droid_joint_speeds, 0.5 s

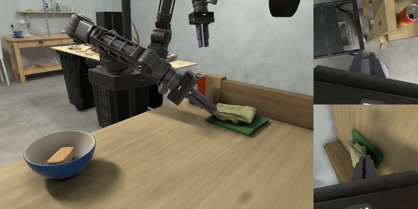R joints 56 55 56 84 -29 21 43, 736 -270 49, 70 44 -56, -48 -30 -83, 5. L joints -70 14 -45 104 -10 60 6, 481 45 213, 24 -9 -97, -38 -93 0, 20. Torso joints 595. Camera 1108 -916 339, -65 67 -36, 72 70 0

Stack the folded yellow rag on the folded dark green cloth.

[0.06, 0.04, 0.03, 0.03, 0.00, -0.03, -0.05, 0.96, 0.00, 0.00, 0.00, 0.00, 0.00, 0.00, 0.00, 0.82, 0.000]
